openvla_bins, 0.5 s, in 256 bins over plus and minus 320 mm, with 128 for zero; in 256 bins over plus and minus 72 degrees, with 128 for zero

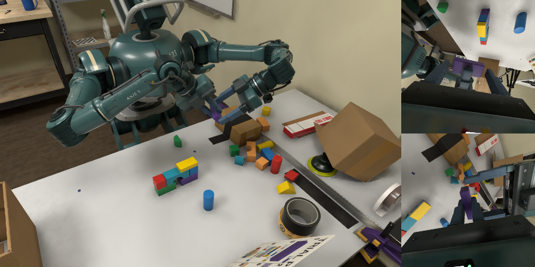R 44 -67 834, 62 48 62, 77 -52 -36, 16. L 60 -71 833, -79 50 34, 14 70 -70, 84. Base. Camera 744, 0 -78 -63

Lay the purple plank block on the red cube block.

128 128 128 128 128 128 0 126 129 129 129 128 128 102 128 128 128
